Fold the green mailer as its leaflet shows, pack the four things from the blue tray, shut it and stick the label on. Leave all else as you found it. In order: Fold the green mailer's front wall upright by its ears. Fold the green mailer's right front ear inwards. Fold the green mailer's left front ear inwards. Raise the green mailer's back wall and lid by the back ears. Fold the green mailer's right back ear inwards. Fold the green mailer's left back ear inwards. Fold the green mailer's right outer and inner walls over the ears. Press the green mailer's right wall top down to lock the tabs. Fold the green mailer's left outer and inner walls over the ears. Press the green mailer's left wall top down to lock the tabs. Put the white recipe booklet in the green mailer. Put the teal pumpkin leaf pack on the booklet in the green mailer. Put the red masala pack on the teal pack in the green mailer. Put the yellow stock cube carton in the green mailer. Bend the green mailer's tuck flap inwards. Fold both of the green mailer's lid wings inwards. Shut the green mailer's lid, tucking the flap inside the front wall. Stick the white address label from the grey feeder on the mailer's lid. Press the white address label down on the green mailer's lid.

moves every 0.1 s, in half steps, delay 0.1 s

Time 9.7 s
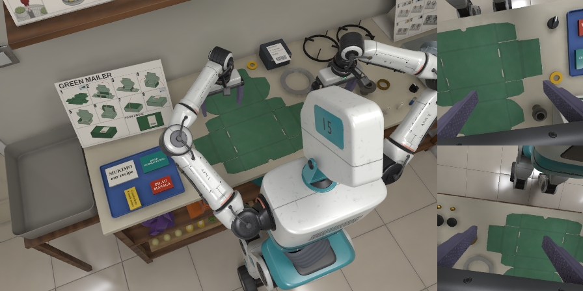C561 R589742425500600500407500464128e660693411 L497765437500600500407500464128e465710370

R492612515e513534527 L515570432
R491610516499498503460e510534528 L515568432501498496460
R492610515499498504460e507534527 L515568432501498496478
R492608515499500504460e503534528 L515568432501500496480
R491608516499500504475e497536530 L515568432501500496500
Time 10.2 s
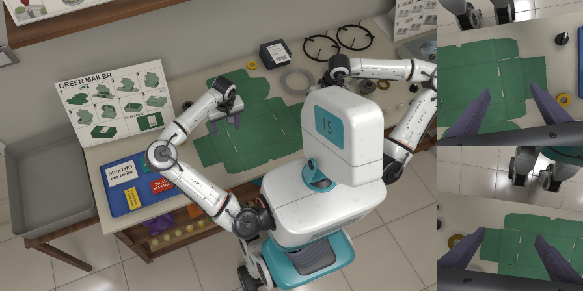C561 R587771429498600499407497463088e662702419 L501783420502600502407503463079e453716359

R491608516499498504464e493536530 L516570435501500496489
R492608515e489536531 L513576443
R496610512501500502462e484538533 L509582453499500498500
R496610508501500502500e489556537 L507588470
R499602503e495566535 L504586486499500498500
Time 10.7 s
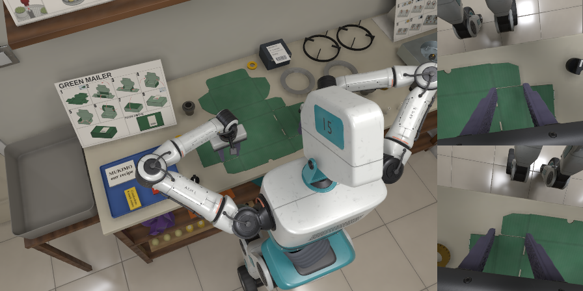C561 R585801433495600498408495462050e659712428 L505803403505600503407506463051e446724352

R501564502e499546522 L501554497
Re502514506 L500518500
hold
hold
R498510501 L500508500
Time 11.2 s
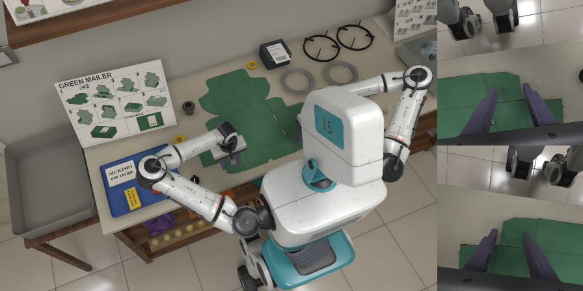C561 R584815433495600498408494462050e658722433 L506816401506600502407506463051e446729354

R497520499 L500518500
R497524499 L500524500
R497520499 L500522500
R498512501 L500512500500498500500
R500504500
